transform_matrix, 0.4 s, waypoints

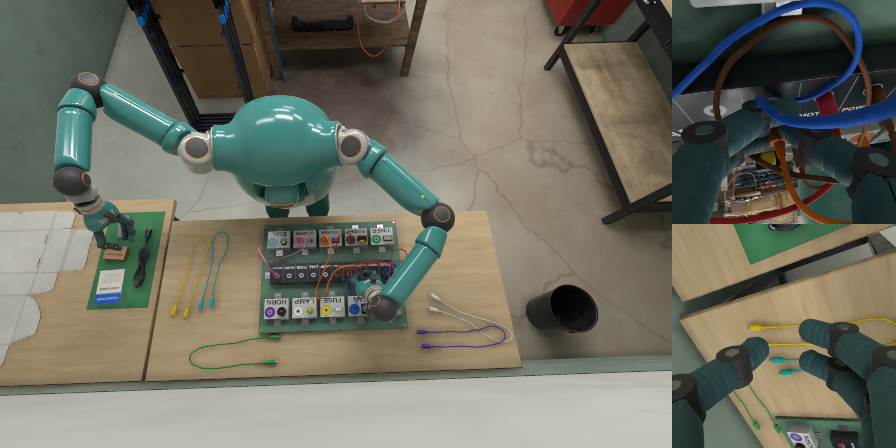R 310 -467 1055, 33 0 -94, -90 31 -32, 19, tips 0 -19 146, 12 18 147, -12 18 147. L 401 252 888, -58 -16 -80, -1 -98 21, 0, tips 0 5 143, 12 2 144, -12 -15 146. Base. Camera 643 164 1951, -38 1 -93, 4 100 -1
right matrix: -0.289 -0.898 0.333 0.310 -0.951 0.308 0.004 -0.467 -0.106 -0.315 -0.943 1.055; gripper: 0.019; thumb: 0.000 -0.019 0.146; index: 0.012 0.018 0.147; middle: -0.012 0.018 0.147
left matrix: 0.817 -0.009 -0.576 0.401 -0.126 -0.979 -0.163 0.252 -0.562 0.206 -0.801 0.888; gripper: 0.000; thumb: 0.000 0.005 0.143; index: 0.012 0.002 0.144; middle: -0.012 -0.015 0.146
base: 0.000 0.000 0.000

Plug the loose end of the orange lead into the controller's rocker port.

right matrix: -0.278 -0.904 0.325 0.310 -0.955 0.296 0.007 -0.467 -0.102 -0.308 -0.946 1.056; middle: -0.012 0.017 0.147
left matrix: 0.805 -0.004 -0.593 0.400 -0.128 -0.978 -0.167 0.252 -0.579 0.210 -0.787 0.916; thumb: 0.000 -0.004 0.139; index: 0.012 0.008 0.141; middle: -0.012 -0.004 0.143
base: 0.000 0.001 0.000
